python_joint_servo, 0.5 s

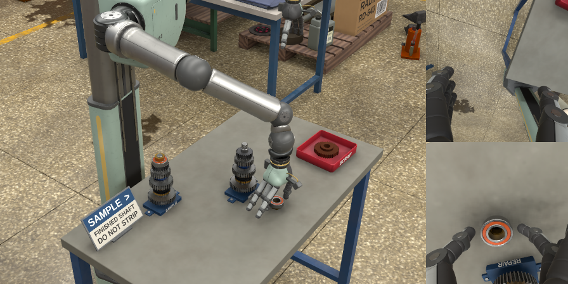R joints 89 21 -126 56 -58 19 -115, 654 -253 846, 0 1 -100, -42 -91 0, 67, tips 0 -44 145, 23 103 129, 0 40 147, -23 99 132. L joints 142 63 -136 113 -84 20 -139, 453 403 1105, -1 0 -100, 0 -100 0, 126, tips 0 76 145, 23 -74 147, 0 -74 147, -23 -74 147. Torso joints 792. Base. Camera 1087 -1655 2048, -35 75 -56, 91 43 0
right.servo_j([1.556, 0.364, -2.192, 0.980, -1.018, 0.325, -2.000])
right.gripper.move(0.067)
right.move_thumb(0.000, -0.044, 0.145)
right.move_index(0.023, 0.103, 0.129)
right.move_middle(0.000, 0.040, 0.147)
right.move_ring(-0.023, 0.099, 0.132)
left.servo_j([2.475, 1.105, -2.376, 1.968, -1.468, 0.349, -2.418])
left.gripper.move(0.126)
left.move_thumb(0.000, 0.076, 0.145)
left.move_index(0.023, -0.074, 0.147)
left.move_middle(0.000, -0.074, 0.147)
left.move_ring(-0.023, -0.074, 0.147)
torso.move(0.792)
base.move(0.000, 0.000, 0.000)

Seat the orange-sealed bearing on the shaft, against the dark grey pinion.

right.servo_j([1.557, 0.365, -2.191, 0.982, -1.019, 0.324, -1.999])
right.gripper.move(0.050)
right.move_thumb(0.000, -0.036, 0.145)
right.move_middle(0.000, 0.031, 0.147)
right.move_ring(-0.023, 0.103, 0.129)
base.move(0.000, 0.000, -0.001)
